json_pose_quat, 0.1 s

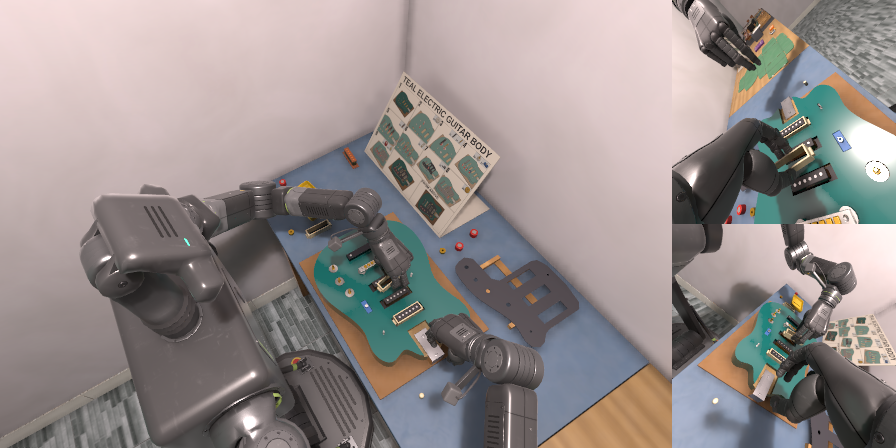R 379 -187 1013, 0 0 -100, -2 100 0, 27, tips 15 25 124, 23 67 126, 6 68 125, -10 41 66, -22 39 59. L 405 40 933, 8 1 -100, -11 99 0, 20, tips 15 -30 124, 23 -65 126, 6 -64 125, -10 -43 56, -22 -42 51. Base. Camera 126 -319 1890, 21 50 -84, 86 -51 -9
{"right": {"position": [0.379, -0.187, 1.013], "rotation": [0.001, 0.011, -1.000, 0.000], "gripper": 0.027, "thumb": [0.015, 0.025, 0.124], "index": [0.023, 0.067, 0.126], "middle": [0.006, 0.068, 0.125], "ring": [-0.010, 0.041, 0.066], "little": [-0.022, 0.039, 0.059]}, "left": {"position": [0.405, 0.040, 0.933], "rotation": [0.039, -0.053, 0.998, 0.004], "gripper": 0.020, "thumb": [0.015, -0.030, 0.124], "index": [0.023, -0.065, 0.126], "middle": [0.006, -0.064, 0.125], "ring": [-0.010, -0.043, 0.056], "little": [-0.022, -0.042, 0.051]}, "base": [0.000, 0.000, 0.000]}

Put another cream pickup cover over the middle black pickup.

{"right": {"index": [0.023, 0.068, 0.126], "ring": [-0.010, 0.040, 0.066], "little": [-0.021, 0.039, 0.060]}, "left": {"position": [0.399, 0.012, 0.929], "rotation": [0.041, -0.005, 0.999, -0.001], "gripper": 0.005, "thumb": [0.015, -0.038, 0.122], "index": [0.023, -0.060, 0.124], "middle": [0.007, -0.060, 0.124], "ring": [-0.011, -0.043, 0.056]}}
